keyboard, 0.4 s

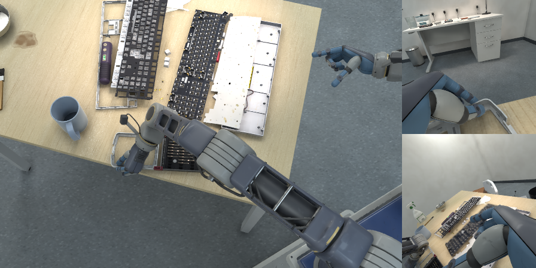R 314 825 521, -90 25 -37, -35 13 93, 61, tips 13 -11 103, 13 89 104, 5 37 62, -9 33 55. L -247 1107 352, -64 77 4, 6 0 100, 0, tips 15 -30 105, 13 -47 106, 5 -37 62, -8 -34 56. Camera 1120, 0 92 38, 100 0 0

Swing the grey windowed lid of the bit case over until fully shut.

L> d1 r25 s1 j2 thumb 1 -6 -3 index 2 11 -3 middle 0 0 -3 ring 0 0 -3
